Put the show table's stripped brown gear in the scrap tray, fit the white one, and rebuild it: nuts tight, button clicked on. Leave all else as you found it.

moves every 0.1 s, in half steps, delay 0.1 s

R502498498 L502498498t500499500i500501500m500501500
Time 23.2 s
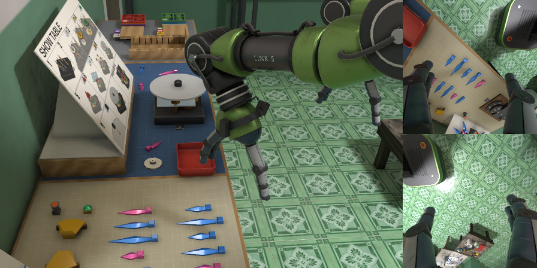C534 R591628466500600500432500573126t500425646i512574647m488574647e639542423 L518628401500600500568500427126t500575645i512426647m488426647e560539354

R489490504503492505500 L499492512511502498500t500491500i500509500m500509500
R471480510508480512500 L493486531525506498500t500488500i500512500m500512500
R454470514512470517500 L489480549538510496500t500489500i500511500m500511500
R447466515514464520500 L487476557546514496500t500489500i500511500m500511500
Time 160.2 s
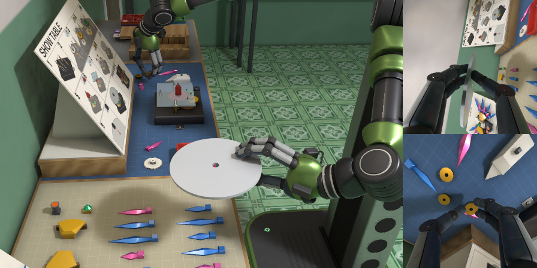C534 R457652558500600500583499444014t500484644i512515646m488516645e550558547 L521617401409483537484598507000t500509644i512493646m488494646e598563448

R502528498t500505499i500496499m500496499
Rt500499500i500501500m500501500
Rt500498500i500502500m500502500
Rt500497500i500503500m500503500
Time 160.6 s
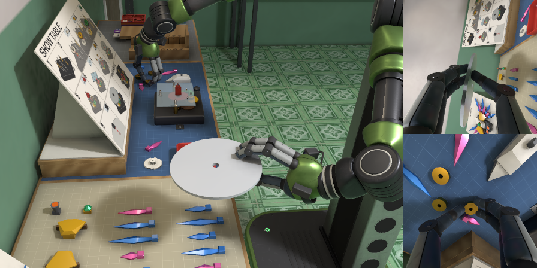C534 R457657558500600500582500443017t500482644i512517646m488517646e545556547 L521617400409483536484598507000t500509644i512493646m488494646e598563448

Rt500497500i500504500m500504500
Rt500497500
Ri500504500m500503500
Rt500497500i500503500m500502500
Rt500497501i500503500m500502500
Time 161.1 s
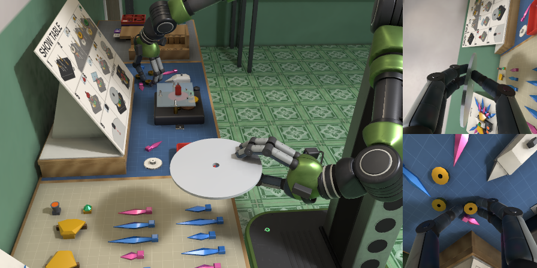C534 R457657558500600500582500443026t500478644i512521646m488522646e545556547 L521617400409483537484598507000t500509644i512493646m488494646e598563448

hold
Rm500501501
hold
Rt500499500
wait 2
R502482502t500492500i500509500m500509500
R502464500500498500500t500483500i500517500m500519499
R504450499500492500500t500477500i500524500m500525499
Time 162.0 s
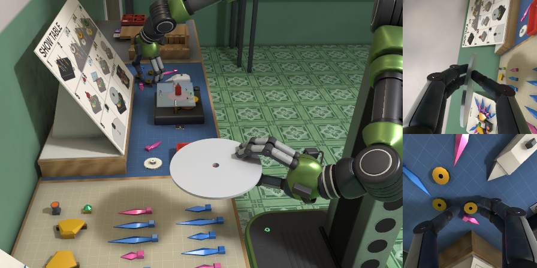C534 R457656558500600500582500443040t500471645i512528646m488528647e546556547 L521617400409483537484598507000t500509644i512493646m488494646e598563448

R505444497500486500500t500474500i500527500m500526500
R508440494500484500500t500473500i500527500m500526500
R509436490500482500500t500480500i500520500m500520500
R513436480500482500500
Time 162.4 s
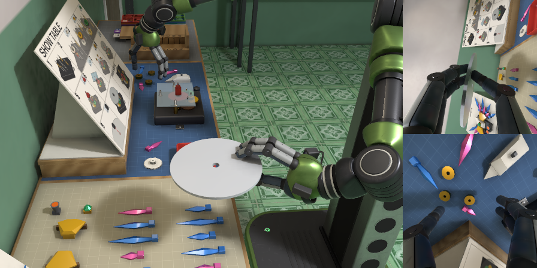C534 R458647557500600500586500449103t500439646i512560647m488560647e552559547 L522617400409483537484598507000t500509644i512493646m488494646e598563448

R516438473500482500500
R521444464500482500500
R526450457500480500500
R530460451500480500500
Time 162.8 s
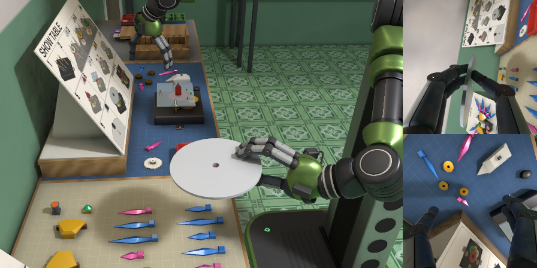C534 R460637553500600500591500459118t500432646i512567647m488567647e560561546 L521617400409483537484598507000t500509644i512493646m488494646e598563448

R532468448500482500500
R533478444500482500500
R536484443500482500500
R536490441498482500500
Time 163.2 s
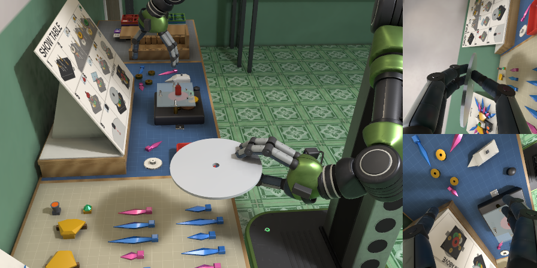C534 R465632544500600501595500469118t500432646i512567647m488567647e567562545 L521617400409483536484598507000t500509644i512493646m488494646e598563448

R536494441498482500500
R536498441498482500500
R537500439500482500500
R537500439500482500500
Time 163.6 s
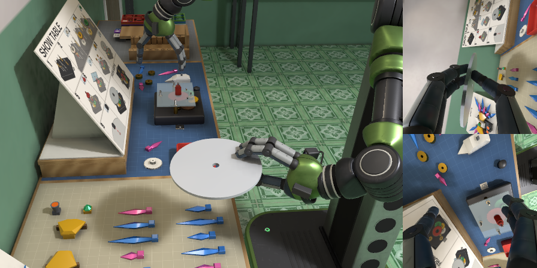C534 R471631534500600500598500479118t500432646i512567647m488567647e572563544 L521617400409483536484598507000t500509644i512493646m488494646e598563448

R537498439500482500500
R536498441498480500500
R536498443498480500500
R532500448498482500500
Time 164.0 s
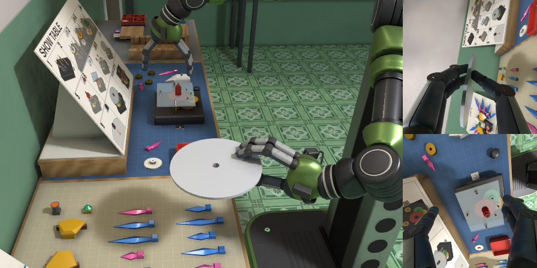C534 R477631523500600500599500490118t500432646i512567647m488567647e577564544 L521617400409483536484598507000t500509644i512493646m488494646e598563448

R529500455500482500500
R525502465500482500500
R519504471500482500500
R515508479498482500500
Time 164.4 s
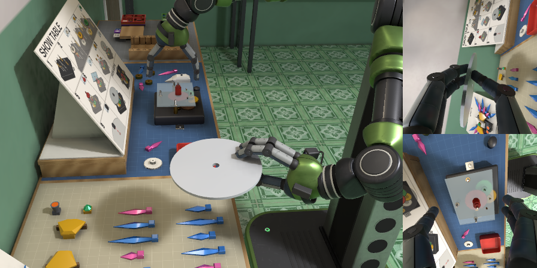C534 R481631516500600501600500500118t500432646i512567647m488567647e579564545 L521617400409483536484598507000t500509644i512493646m488494646e598563448

R509510486498484500500
R506508493
hold
R502502500500498500500
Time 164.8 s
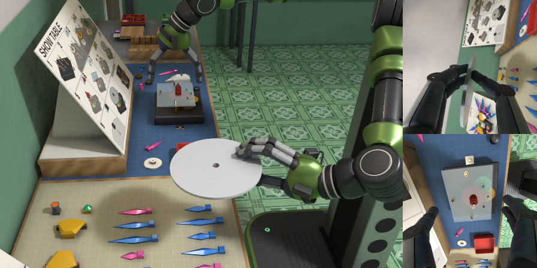C534 R483633513500600500600500508118t500432646i512567647m488567647e580564545 L521617400409483536484598507000t500509644i512493646m488494646e598563448

R502500500
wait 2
R502520500
R502540500
R502558500
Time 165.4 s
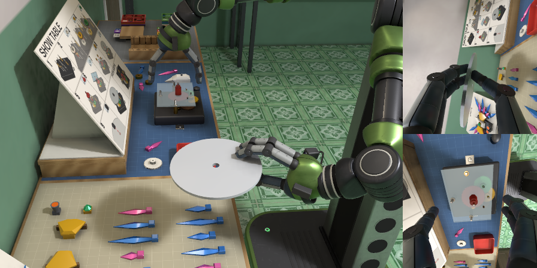C534 R483633513500600500600500509118t500432646i512567647m488567647e580564545 L521617400409483536484598507000t500509644i512493646m488494646e598563448

R502560500
R502548500
R504532501
R504516501
